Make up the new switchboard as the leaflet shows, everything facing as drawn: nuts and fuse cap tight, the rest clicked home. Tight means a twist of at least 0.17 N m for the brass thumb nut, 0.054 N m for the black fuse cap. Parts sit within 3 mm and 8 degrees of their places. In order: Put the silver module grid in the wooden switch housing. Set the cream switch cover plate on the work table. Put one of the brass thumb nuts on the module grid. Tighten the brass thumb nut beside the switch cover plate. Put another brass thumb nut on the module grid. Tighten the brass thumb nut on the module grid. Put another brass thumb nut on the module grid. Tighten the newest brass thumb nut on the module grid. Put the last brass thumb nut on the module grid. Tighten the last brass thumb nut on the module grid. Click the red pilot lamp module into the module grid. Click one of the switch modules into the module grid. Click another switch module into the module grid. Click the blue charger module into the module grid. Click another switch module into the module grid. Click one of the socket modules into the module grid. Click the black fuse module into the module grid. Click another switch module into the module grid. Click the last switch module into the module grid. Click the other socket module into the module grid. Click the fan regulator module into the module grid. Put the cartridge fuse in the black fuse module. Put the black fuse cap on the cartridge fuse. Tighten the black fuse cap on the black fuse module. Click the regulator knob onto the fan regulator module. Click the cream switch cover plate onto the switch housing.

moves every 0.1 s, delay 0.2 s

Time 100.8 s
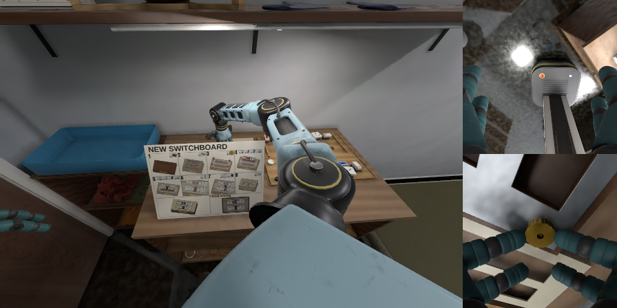C546 R493647403508600504447500585022t519481609i519519609m481519609r481482609e535564346 L385590268500600500559500581112t519566631i519434631m481434631r481566631e401528192 E446546

R502498489500558500500t500504498i500493496m500494497r500506497e496497500
R501498487500569500500t500504498i500493496r500504498
R499498486500573500500i500492496m500497499r500503498
R496498487500575500500i500493496r500502499
R494499488501575500500t500506498i500492497m500498500r500502500
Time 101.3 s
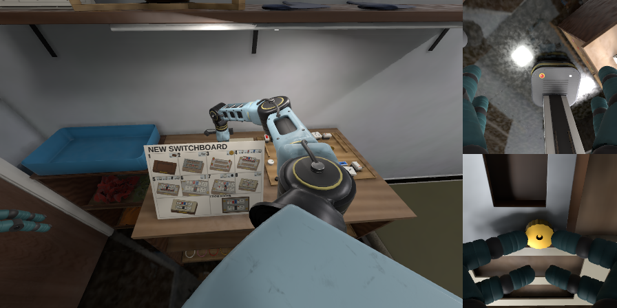C546 R494647400509600500503500600018t518483607i519517608m481512605r481488605e535563346 L385590268500600500559500581112t519566631i519434631m481434631r481566631e401528192 E446546

R492499490501575500500t500505498i500493497r500501501
R491499492501575501500t500503499i500496499m500502502r500498502
R490499494500575501500t500502500i500497499m500503503r500497503
R489500497500575501500e497500500
R489500499500575500500m500502501e495498500
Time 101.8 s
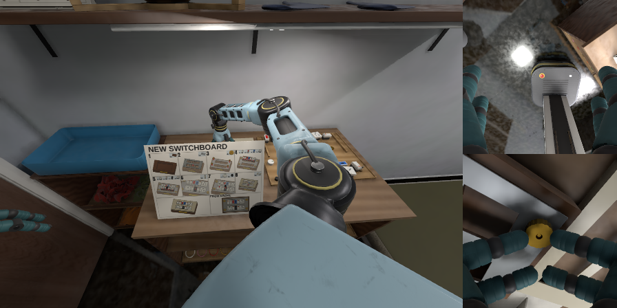C546 R490647396504600493592499540017t518483608i519516608m481511605r481490605e536564346 L385590268500600500559500581112t519566631i519434631m481434631r481566631e401528193 E446546

R489500502500575500500i500498499m500502501r500498501
R490500504500575500500t500502499
R491500506500575501500i500499500m500502501r500498501
R493499508500575501500
R495499509500575501500i500498499m500501500r500499500
